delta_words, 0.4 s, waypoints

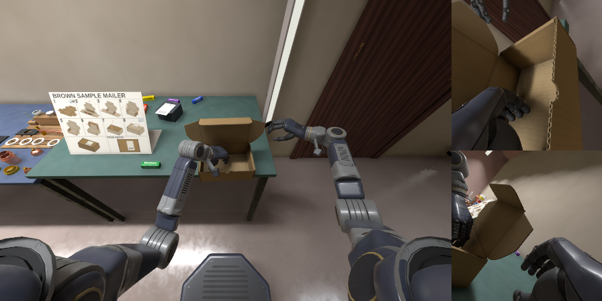R 220 484 522, -63 71 32, -63 -70 32, 31, tips 15 24 125, 21 70 125, 4 70 125, -13 71 122, -27 72 109. L -34 585 422, -8 99 13, -78 2 -63, 63, tips 13 -6 124, 21 -83 125, 4 -85 125, -13 -86 122, -28 -88 109. Base. Head 0 49. Camera 1382, 0 75 66, 100 0 0

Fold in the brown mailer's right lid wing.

R left 50 down 1 near 28 tipaway 0 open 1t500500500m500501500r500501500l500501500 L left 3 down 14 near 1 tipaway 0 close 1t502497501i500499500m500500500r500500500l500500500 B500500500 E499500
